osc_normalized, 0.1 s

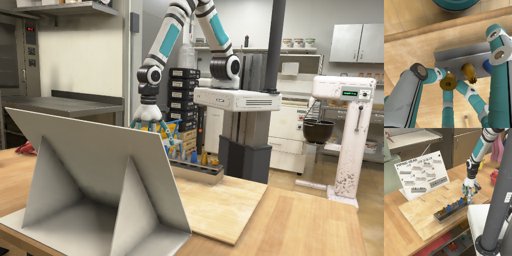R 486 129 99, 0 0 -100, 52 85 0, 22, tips 0 -19 146, 89 -29 145, 12 16 147, -10 14 147, -100 -32 140. Base. Camera 830 1071 361, -48 -85 -19, -87 48 6

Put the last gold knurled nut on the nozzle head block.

[0.001, -0.001, -0.008, 0.000, 0.000, 0.000, 0.91, 0.000, 0.000, 0.000, 0.000, 0.000, 0.000, 0.000, 0.000, 0.000, 0.000, 0.000, 0.000, 0.000, 0.000, 0.000, 0.000, 0.000, 0.000]
